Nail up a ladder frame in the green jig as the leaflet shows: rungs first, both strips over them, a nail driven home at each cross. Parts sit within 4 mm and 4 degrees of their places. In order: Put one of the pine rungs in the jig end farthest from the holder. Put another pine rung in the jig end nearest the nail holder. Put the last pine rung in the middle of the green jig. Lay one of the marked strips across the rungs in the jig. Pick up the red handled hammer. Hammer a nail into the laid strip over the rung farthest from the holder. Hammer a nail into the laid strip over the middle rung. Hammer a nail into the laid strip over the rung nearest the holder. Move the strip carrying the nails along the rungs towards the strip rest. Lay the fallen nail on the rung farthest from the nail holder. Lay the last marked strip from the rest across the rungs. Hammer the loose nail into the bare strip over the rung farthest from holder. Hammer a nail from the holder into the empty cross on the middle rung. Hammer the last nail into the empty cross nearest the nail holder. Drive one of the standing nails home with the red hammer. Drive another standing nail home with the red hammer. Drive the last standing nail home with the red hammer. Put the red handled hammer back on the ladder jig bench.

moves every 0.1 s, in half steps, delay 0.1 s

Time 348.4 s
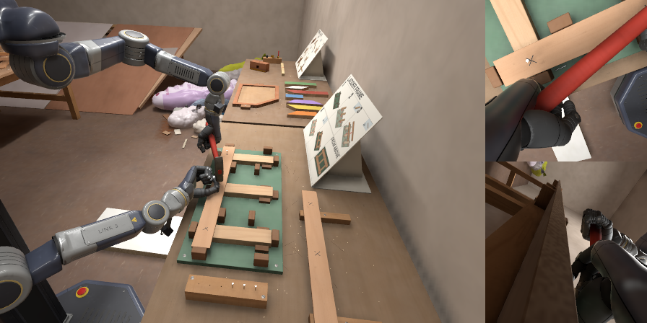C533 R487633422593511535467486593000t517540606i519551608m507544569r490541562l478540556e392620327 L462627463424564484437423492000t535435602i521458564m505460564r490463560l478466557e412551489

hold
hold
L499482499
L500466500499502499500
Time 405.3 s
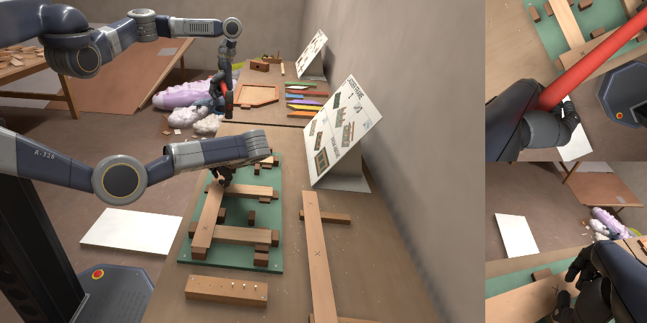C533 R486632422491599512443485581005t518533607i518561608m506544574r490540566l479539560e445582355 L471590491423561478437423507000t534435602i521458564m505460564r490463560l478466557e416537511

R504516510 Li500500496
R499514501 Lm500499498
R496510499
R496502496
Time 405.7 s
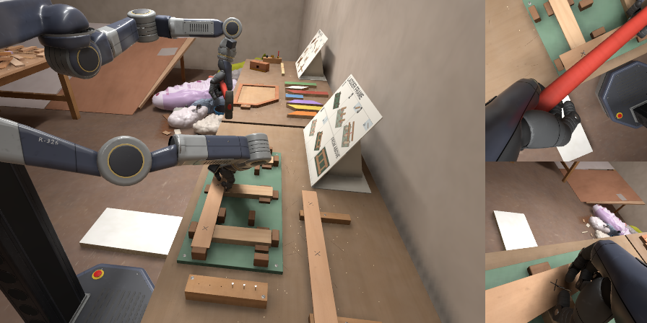C533 R488636424492599511444486581004t518533606i518561608m506544574r490540566l479539560e445576361 L471590491423561478437423507000t534435602i521458564m505460564r490463560l478466557e416537511

Rt499500500
hold
R494500497500502500500 Lm501498498
hold
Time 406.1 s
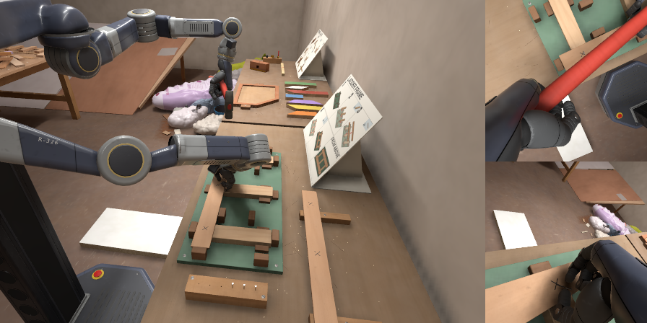C533 R488636424492599511444486582004t518534606i518561608m506544574r490540566l479539560e445576361 L471590491423561478437423507000t534435602i521458564m505460564r490463560l478466557e416537511

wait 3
Rt500499501 Lm499499498
hold
R496498496
hold
Rt499499502 Li500499496m500498498
hold
hold
Rt500504500i501495500
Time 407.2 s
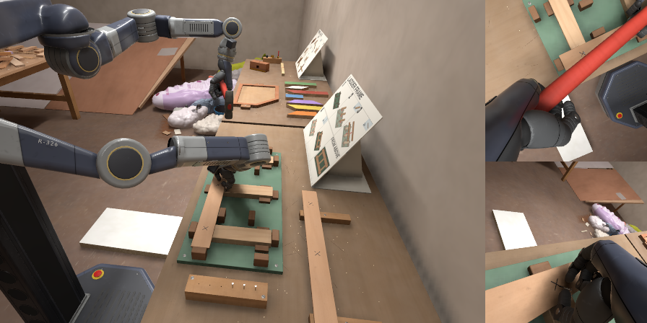C533 R488636424492599511444486582003t517534607i518561608m506544574r490540566l479539560e445577360 L471590491423561478437423507000t534435602i521458564m505460564r490463560l478466557e416537511

R496498499
Ri500495500
Ri500495500
Rt500501500i500495500
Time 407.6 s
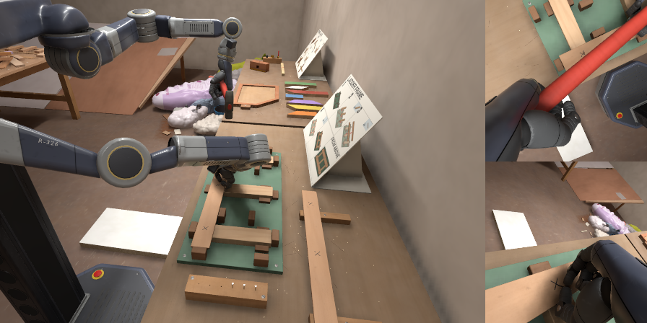C533 R488636424492599511444486582000t517538606i519556608m506544574r490540566l479539560e445576361 L471590491423561478437423507000t534435602i521458564m505460564r490463560l478466557e416537511

Rt500501500
Rt500503500
R496498496t500504500
R494500497t500500499i500499499
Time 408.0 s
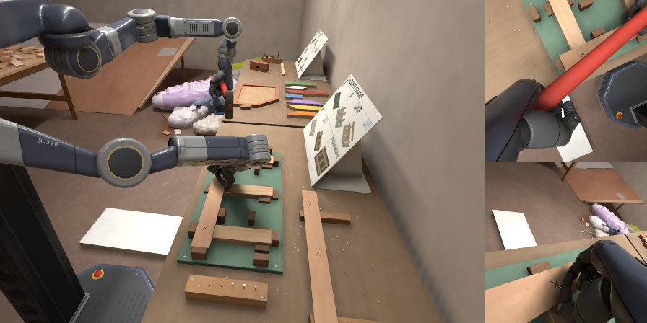C533 R488636424492599511444486582000t517540607i519552608m506544574r490540566l479539560e445576361 L471590491423561478437423507000t534435602i521458564m505460564r490463560l478466557e416537511

R494500497t501502498i501496498m500500499l500500499
R494500497t501503498i501494497m500500497r500500497l500500497
Rm500500497
Ri501496498m500500497r500500497l501500497
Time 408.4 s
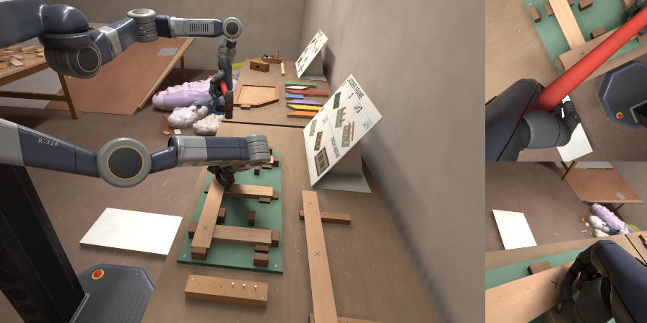C533 R488636424492599511444486582000t518540606i519551608m506544572r490540564l479539558e445577361 L471590491423561478437423507000t534435602i521458564m505460564r490463560l478466557e416537511

R496500496m500500497r500500497l501500498 Lr500493493
Rm500500497r500500497l500500498
Rm500500497r500500497l500500498
hold
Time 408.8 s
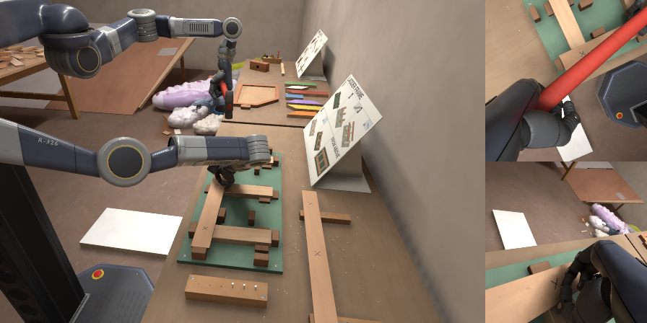C533 R488636424492599511444486582000t518540606i520551608m506544568r491540560l479539555e445576361 L471590491423561478437423507000t534435602i521458564m505460564r491463560l478466557e416537511

Rm500500497r499501498l500501498 Lm501499498r499493492
hold
hold
R494496497t500505497i500495497m500501499r500502499l500501499
R494490497t501506497i501494497 Lm500498498
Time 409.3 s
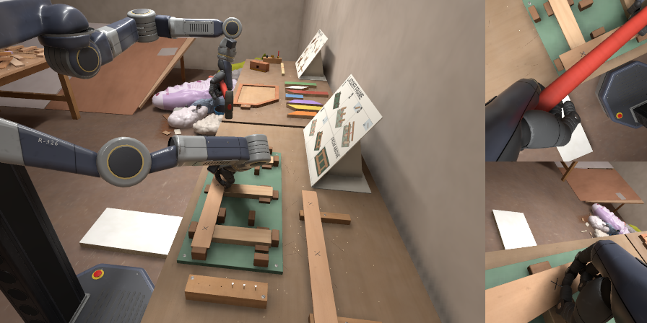C533 R488636424492599511444486582000t518540606i520551608m506544565r490540558l478541553e445576361 L471590491423561478437423507000t534435602i521458564m506460564r490463560l478466557e416537511

R496484496m500501499l500501499 Lm499498498
R496482496i501494496r500501499
R494482497m500500499
R494482497l500500499
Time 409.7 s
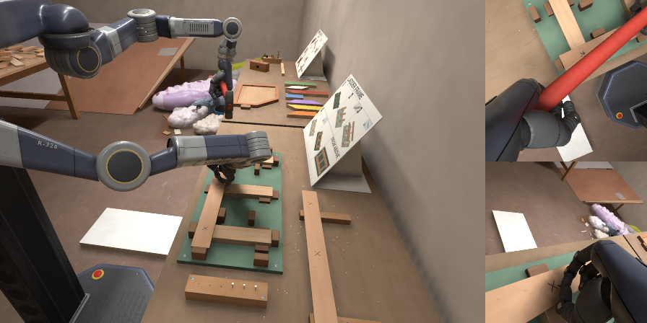C533 R488634424492599511444486582000t518540606i520551608m506545564r490542557l478542552e445577359 L471590491423561478437423507000t534435602i521458564m505460564r490463560l478466557e416537511

R494488497
R497494497
R497496497
Li500499495
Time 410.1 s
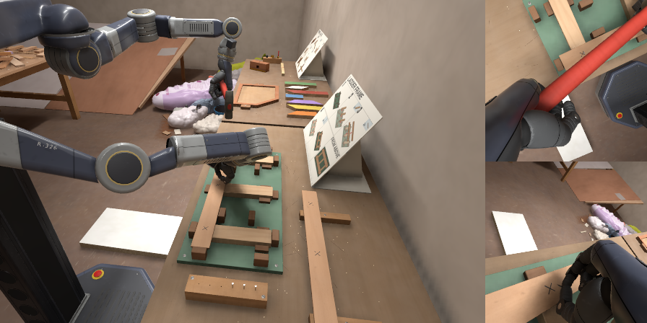C533 R488632424492599511444486582000t517540606i519551608m506545563r490543556l478542551e445578358 L471590491423561478437423507000t534435602i521458564m505460564r490463560l478466557e416537511

R494498497501500499500
R494496494504502490500
R491494492508504483500
R487492490511506477500
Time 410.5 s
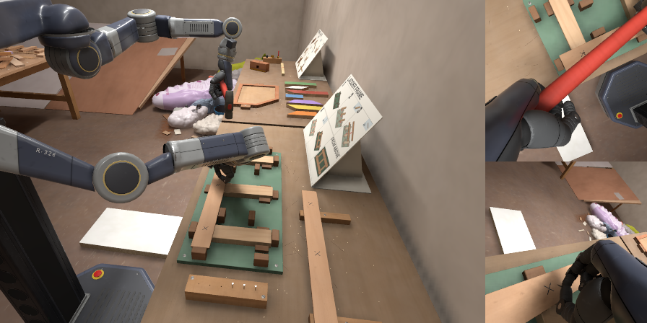C533 R488631424497599513444487582000t517540606i519551608m506545563r490543556l478542551e444581355 L471590491423561478437423507000t534435602i521458564m505460564r490463560l478466557e416537511

R487490490513508471500
R486490489515508470500
R484490490515508470500 Lr499493491
R486490492516508469500
